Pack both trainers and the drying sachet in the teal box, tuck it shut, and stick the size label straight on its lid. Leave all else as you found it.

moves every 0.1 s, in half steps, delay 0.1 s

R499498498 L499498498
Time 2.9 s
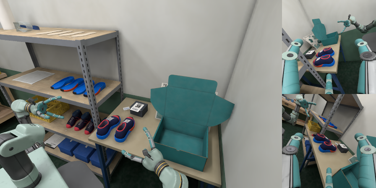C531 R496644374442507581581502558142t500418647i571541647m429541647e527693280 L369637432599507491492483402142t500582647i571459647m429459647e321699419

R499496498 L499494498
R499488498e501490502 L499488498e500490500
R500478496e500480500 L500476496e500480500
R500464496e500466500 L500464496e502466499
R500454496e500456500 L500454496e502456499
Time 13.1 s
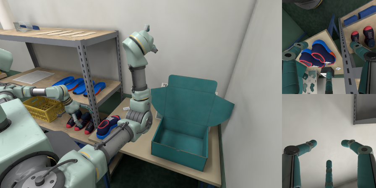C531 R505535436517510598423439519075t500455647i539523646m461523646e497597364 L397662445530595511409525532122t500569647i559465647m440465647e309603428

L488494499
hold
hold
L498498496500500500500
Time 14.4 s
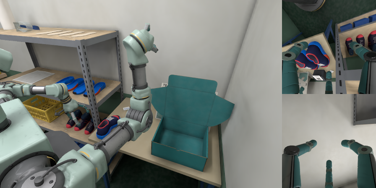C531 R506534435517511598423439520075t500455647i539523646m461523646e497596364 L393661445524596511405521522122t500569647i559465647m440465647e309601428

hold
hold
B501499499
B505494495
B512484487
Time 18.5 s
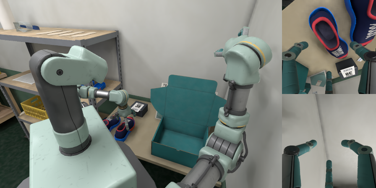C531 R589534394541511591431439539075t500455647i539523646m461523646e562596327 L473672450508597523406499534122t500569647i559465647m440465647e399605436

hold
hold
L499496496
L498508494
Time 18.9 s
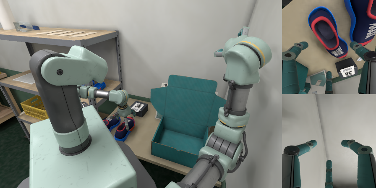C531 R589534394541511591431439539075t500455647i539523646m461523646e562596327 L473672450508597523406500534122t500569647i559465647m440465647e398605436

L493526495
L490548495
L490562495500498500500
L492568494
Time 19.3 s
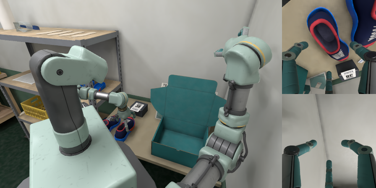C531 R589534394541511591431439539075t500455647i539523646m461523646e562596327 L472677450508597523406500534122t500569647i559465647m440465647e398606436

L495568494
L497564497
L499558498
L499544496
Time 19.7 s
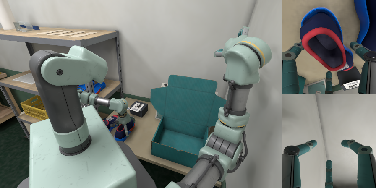C531 R588534394541511591431439539075t500455647i539523646m461523646e562596327 L471689450508597523406500533122t500569647i559465647m440465647e398612435

L499524496
hold
hold
hold
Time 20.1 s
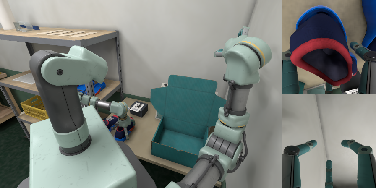C531 R589534394541511591431439539075t500455647i539523646m461523646e562596327 L471694450508597523406500533122t500569647i559465647m440465647e399616433

Lt500493500i497502500m503502500
Lt500485500i490506500m510506500
Lt500487500i490506500m510506500
Lt500493500i490506500m510506500
Lt500508500i502500500m510506500
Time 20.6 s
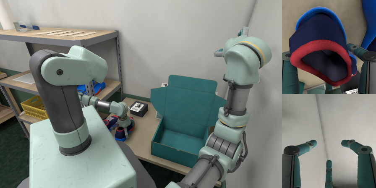C531 R589534394541511591431439539075t500455647i539523646m461523646e562596327 L471694449508597523406500533104t500559647i553468647m449470647e399616433

Li502500500m510506500
Lm510506500
Lm510506500
Lm510506500
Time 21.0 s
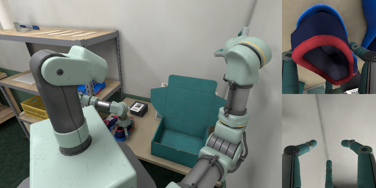C531 R589534394541511591431439539075t500455647i539523646m461523646e562596327 L472693450508597523406500533102t500566647i554469647m458475647e399616434

Lm510507500
Lm510507500
Lm510507500
Lm511507499
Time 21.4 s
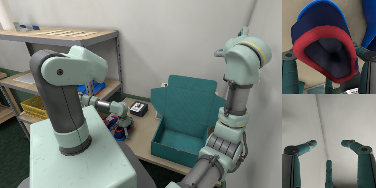C531 R589534394541511591431439539075t500455647i539523646m461523646e562596327 L472693450508597523406500533098t500567647i554469647m465479647e399616434

L497500497m512508499
Lm513508499
Lt500488501i495503501m506504498
Lt500478500i483510500m516510493
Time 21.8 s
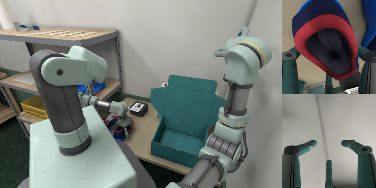C531 R589534394541511591431439539075t500455647i539523646m461523646e562596327 L472693450509597524406500533095t500568646i554469647m470482648e399616434

Lt500469498i472516497m525515487
L500500494t500468497i472516495m528518485
L502490493t500468497i478513494m528521486
L502478493t500467496i484512495m526521487
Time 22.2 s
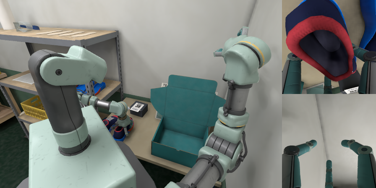C531 R588534394541511591431439539075t500455647i539523646m461523646e562596327 L471693450508597524406500533070t500560646i532478646m477480644e399616434

L502468493i489511496m522521488
L500456497500502500500m516523490
L501444489499510498500m514524489
L501430480499522498500
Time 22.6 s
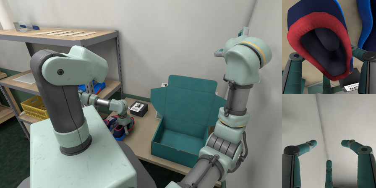C531 R589534394541511591431439539075t500455647i539523646m461523646e562596327 L471689449508597523406500533063t500556646i530481645m484480644e399613434

L509418471496538498500i489509496m514525489
L520410465496548498500
L533410461495558497500m513526489
L543414461496562495500
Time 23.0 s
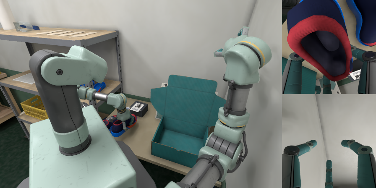C531 R588534394541511591431439539075t500455647i539523646m461523646e562596327 L474676445514597518415502552062t500556646i530481645m484480644e397605436

L552422466496564495500
L559428467499564496500i490508497m513527488
L569434467499562496500
L576438469500562494500
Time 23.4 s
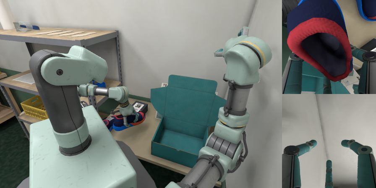C531 R589534394541511591431439539075t500455647i539523646m461523646e562596327 L482663440521597510439505579061t500556646i529482645m483481645e399603437

L584444469500562494500
L593450470500564494500
L603458472500564494500i491507497m513528488e617560513
L614464473500562494500
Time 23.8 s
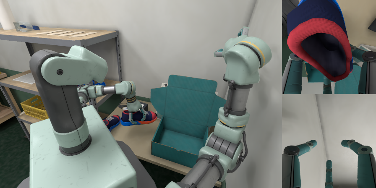C531 R589534394541511591431439539075t500455647i539523646m461523646e562596327 L497655435526597501471507596061t500556646i529482645m483481645e411611440

L625476474500560494500
L634486474503556495500
L639498478505552496500i492507498m513528487
L642508481503546497500
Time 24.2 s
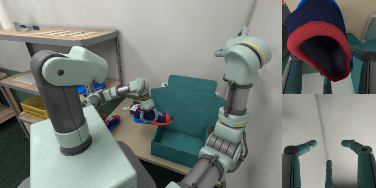C531 R589534394541511591431439539075t500455647i539523646m461523646e562596327 L518652431527596492506507600061t500556646i529481645m482482645e433619441

L640514485504540499500
L640518488504534499500e654526452
L638518492507528499500i493507498m512529487e649518443
L631516495508522501500e643506440
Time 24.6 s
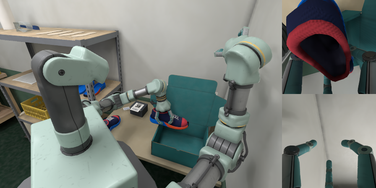C531 R589534394541511591431439539075t500455647i539523646m461523646e562596327 L541655429525596487529506596061t500556646i528481645m482482645e458624436

L608510502510514502500e619496445
L579504506511508504500
L545500506
hold
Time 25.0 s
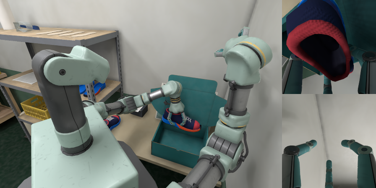C531 R589534394541511591431439539075t500455647i539523646m461523646e562596327 L559657429522597489537502593061t500556646i528482645m482482645e479624427

Li494506498m512530487
hold
hold
hold
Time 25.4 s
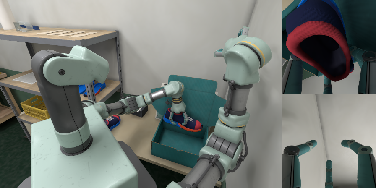C531 R588534394541511591431439539075t500455647i539523646m461523646e562596327 L560657430522597490537501593061t500556646i528481645m482482645e482623426

L509514495503498497500
L516534491
L518560490
L512574492
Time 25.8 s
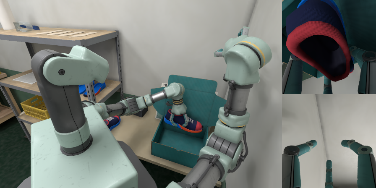C531 R589534394541511591431439539075t500455647i539523646m461523646e562596327 L562661430522597491537500593061t500556646i528481645m481482645e482625425

L503584495i495507498m512529487
L499586496
L497586497
L497584497
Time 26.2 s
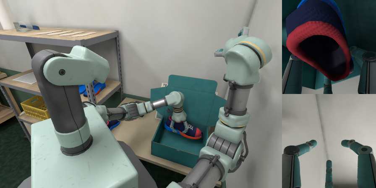C531 R589534394541511591431439539075t500455647i539523646m461523646e562596327 L564675429522597491537500593061t500556646i528482645m481482645e482631421

L497572497
L497558497
L499544496
L499532496
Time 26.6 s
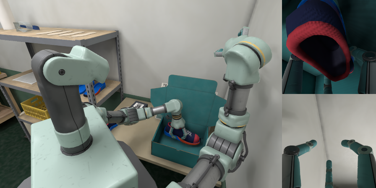C531 R589534394541511591431439539075t500455647i539523646m461523646e562596327 L563688429522597491537500593061t500556646i528482645m481482645e482637417

L499520496
L497508497502500499500i496507498
hold
hold
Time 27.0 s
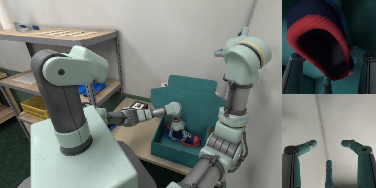C531 R588534394541511591431439538075t500455647i539523646m461523646e562596327 L564691429523597491537500593061t500557646i529482646m482483645e482638416

hold
Lt500498500i509495500m501510497
Lt500513499i513492502m489494502
Lt500516498i513492502m487492504
Lt500516497i513492501m488491503
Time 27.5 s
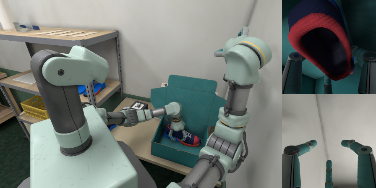C531 R589534394541511591431439539075t500455647i539523646m461523646e562596327 L564692429523597491537499593069t500561646i534479646m480483645e481638416

Lt500511498i512493499m488490502
Lt500503500i510494498m489492500
Lt500494503m489494500
Lt500485504m491496498
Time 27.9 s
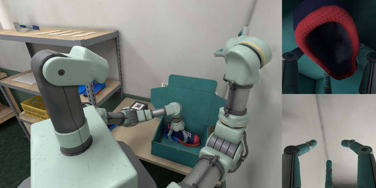C531 R589534394541511591431439539075t500455647i539523646m461523646e562596327 L564692429523597492537499593103t500575644i549470647m465471648e481639416

Lt500486502i502500500m490497498
Lt500492500m489499498
Lt500494498
Lt500497498
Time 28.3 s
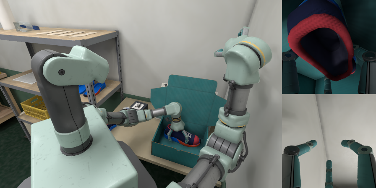C531 R589534394541511591431439539075t500455647i539523646m461523646e562596327 L564692429523597492537499593105t500562647i553468646m453467646e481639416

Lt500499498
Lt500503499
Lt500506500
Lt500504501
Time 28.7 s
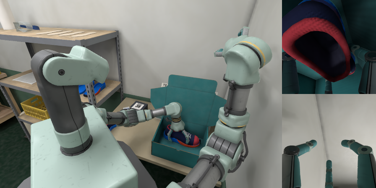C531 R589534394541511591431439539075t500455647i539523646m461523646e562596327 L564692429523597492537499593107t500561645i553469646m448467646e481639416

Lt500501502
Lt500499502
Lt500498501
Lm499501501
Li500501501
Lt500499500
Lm500501500
L497484497
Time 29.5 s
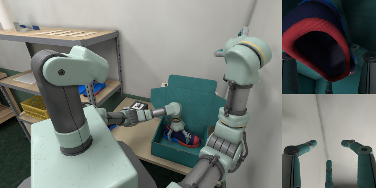C531 R589534394541511591431439539075t500455647i539523646m461523646e562596327 L564692429523597492537499593108t500562647i553469646m447468647e481639416

L497466497
L497438497
L497414497498500501500
L497396497
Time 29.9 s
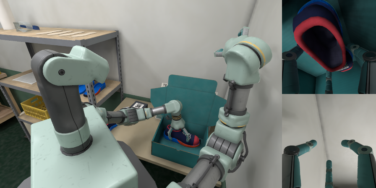C531 R589534394541511591431439539075t500455647i539523646m461523646e562596327 L563686429523597492537499593107t500562647i553469647m447469647e481637417

L497388497
L479390500496504498500e498460528
L447400509493510495500
L408414519491514492500
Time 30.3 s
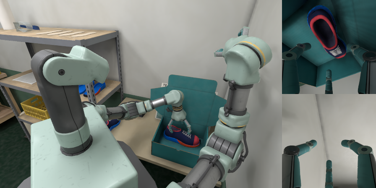C531 R589534394541511591431439539075t500455647i539523646m461523646e562596327 L562669429523597490537500593107t500562647i553469647m447469647e482630422

L378432524491514489500
L361452525491510489500
L351470526494504490500
L348490526496500490500
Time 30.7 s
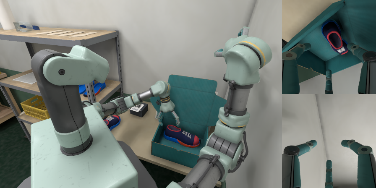C531 R588534394541511591431439538075t500455647i539523646m461523646e562596327 L543658433528595484544502590107t500562647i553469647m447469647e465628432

L348504526499496490500e337514516
L351512526501492492500e338514502
L353516532502488493500
L354520536505484496500
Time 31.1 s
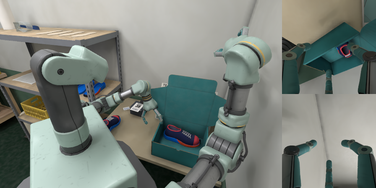C531 R588534394541511591431439539075t500455647i539523646m461523646e562596327 L518659438534593485541500591107t500562647i553469647m447469647e437630436

L354520542504480499500
L355518543504478502500e354470475
L358516546505476503500e369464471
L358516546505476506500e379464464
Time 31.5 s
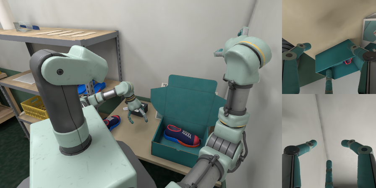C531 R588534394541511591431439538075t500455647i539523646m461523646e562596327 L494663446537593491530497595107t500562647i553469647m447469647e410627433

L359514545505474509500e392472458
L358512543508474512500e407486451
L357512539507472515500e419504443
L352514533510470518500e427514436
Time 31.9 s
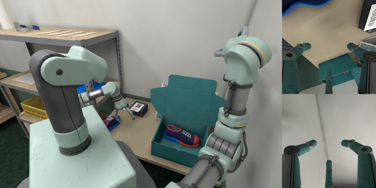C531 R588534394541511591431439538075t500455647i539523646m461523646e562596327 L471665454534594499516495598107t500562647i553469647m447469647e390622426

L349516527511466519500e434520433
L353518519515466521500e440522430
L360520510517466522500e446522431
L378520502517468523500e458522439
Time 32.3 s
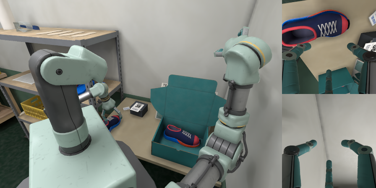C531 R588534394541511591431439538075t500455647i539523646m461523646e562596327 L450668459525596509501490599107t500562647i553469647m447469647e378625414

L405518497515472521500e471520451
L435512495510480515500e483514468
Le491506484
L486502496
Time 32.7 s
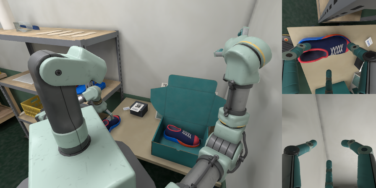C531 R588534394541511591431439538075t500455647i539523646m461523646e563596327 L432671460511597521487481597107t500562647i553469647m447469647e372629405

hold
L497498497501500502500
hold
hold
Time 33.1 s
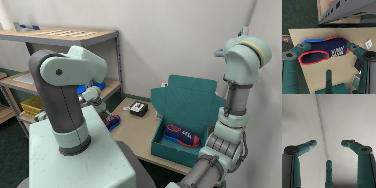C531 R589534394541511591431439539075t500455647i539523646m461523646e562596327 L430672460509597522485480597107t500562647i553469647m447469647e371629404

L499516498t500504500i504498500m496498500
L496538501t500507500i507496500m493497500
L496560501
L496568501
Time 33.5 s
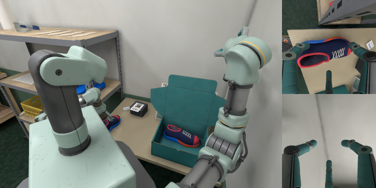C531 R588534394541511591431439539075t500455647i539523646m461523646e562596327 L430675460509597522485479597117t500567647i558467647m443467647e371631403

L496570498e523554475
L497566497e525552473
L499560496e524548476
L500552497
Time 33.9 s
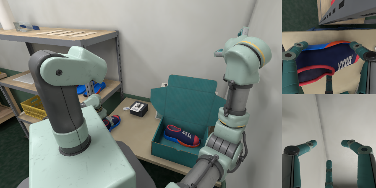C531 R588534394541511591431439539075t500455647i539523646m461523646e562596327 L429687461509597522485480597122t500569647i560466647m441466647e374639398

L500534497
hold
L499502498
hold
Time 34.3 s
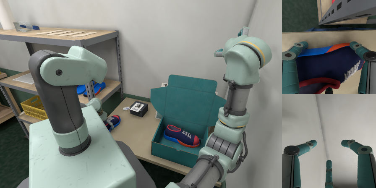C531 R589534394541511591431439539075t500455647i539523646m461523646e562596327 L429693461509597522486479597122t500569647i560466647m441466647e377644395

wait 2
Lt500491500i493504500m507504500
Lt500487500i490506500m511506500
Li490506500m511506500
Li490506500m499499500
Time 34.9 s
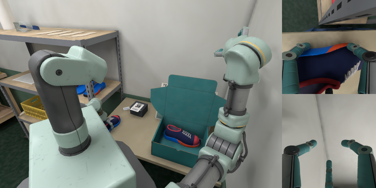C531 R589534394541511591431439539075t500455647i539523646m461523646e562596327 L429693461509597522485479597105t500559647i553470647m446469646e377644395

Lt500497500i490505500m497498500
Lt500497500i489505500
Lt500494500i489505500
Lt500493500i489505500
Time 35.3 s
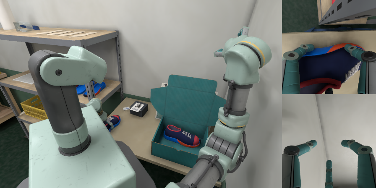C531 R588534394541511591431439539075t500455647i539523646m461523646e562596327 L429693461509597522485479597098t500554647i545475647m444468646e377644395

Lt500493500i489505500
Lt500495500i489505500
Lt500491499i489505499
Lt500489499i489506499
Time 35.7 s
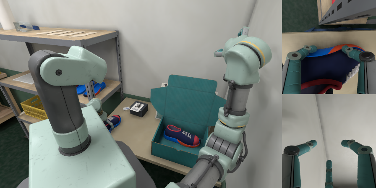C531 R588534394541511591431439539075t500455647i539523646m461523646e562596327 L429693461509597522485479597089t500546647i539479647m441468646e377644395

Lt500488500i488506499m502500501
Lt500489500i488506499
Lt500488500i487506499m502500500
Lt500487499i488505499m502500500
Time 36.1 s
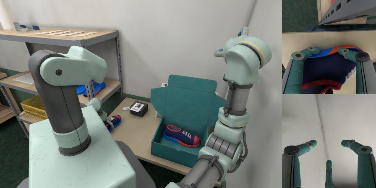C531 R589534394541511591431439539075t500455647i539523646m461523646e562596327 L429693461509597523485479597078t500536647i531484647m439466646e377644395

L499498496500500500500t500495498i493502497m509505501
L500500494t500488495i484507493m521513502
Lt500481491i476512487m533520500
Lt500480492i475512487m535521499
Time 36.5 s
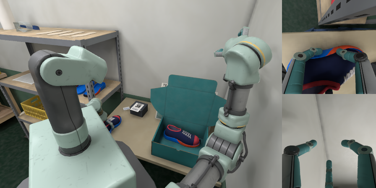C531 R589534394541511591431439539075t500455647i539523646m461523646e562596327 L430693461509597523486478597068t500529645i525488646m440465646e377644395

L497494497t500482494i475510488m536521498
L496484498t500486495i478507490
L496472498
L499462498m534520497
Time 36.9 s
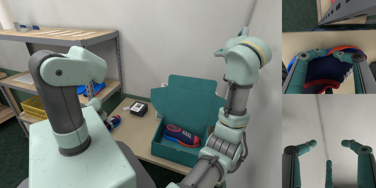C531 R589534394541511591431439539075t500455647i539523646m461523646e562596327 L429692461509597523486478597054t500520643i519496643m444467647e377644395

L508454493500506500500
L523446480500514503500t500491496
L548436469501526504500i482500492e497462539
L574428457501538504500
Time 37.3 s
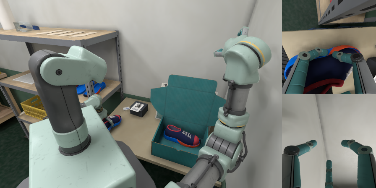C531 R588534394541511591431439539075t500455647i539523646m461523646e562596327 L431685460509597522490479597051t500518643i519499642m446467647e374639398

L597426453501546502500m531520497
L614426452499552498500
L621432454498554494500e546442590
L627434457496556493500m530520497e558444592
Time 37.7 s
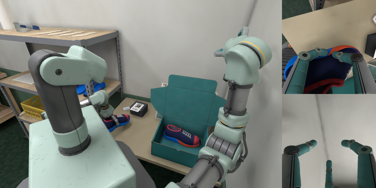C531 R589534394541511591431439539075t500455647i539523646m461523646e563596326 L447674452513597520516478596051t500518643i519499642m446467647e376630409

L628438458498556491500e567446590
L628438461498556491500i481500492e576444588
L622442464498552491500e581452578
L612446467499548493500e587474565
